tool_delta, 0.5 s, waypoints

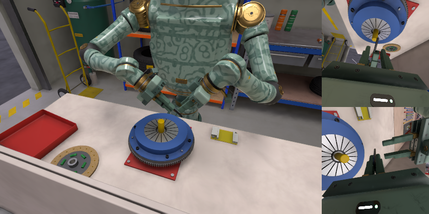R 31 409 536, 74 62 -27, 59 -79 -20, 6. L 79 397 528, -57 79 20, -35 -1 -94, 30. Base. Camera 642, -1 60 80, 100 1 0

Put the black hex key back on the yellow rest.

R500500500500500500494 L498502535498500499500 B500500500
